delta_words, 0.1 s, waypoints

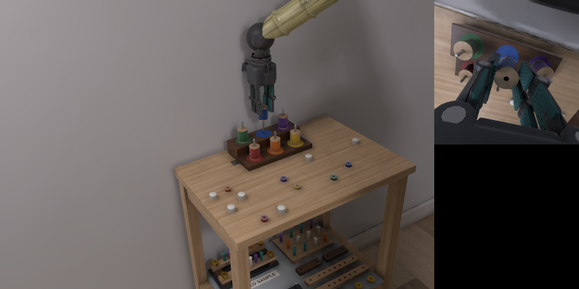R 97 624 1300, 0 100 0, 88 0 47, 31. Base. Camera 776, -4 50 86, 100 8 0

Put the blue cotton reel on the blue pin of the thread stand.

R down 34 near 1 tipaway 0 close 8 B500500500
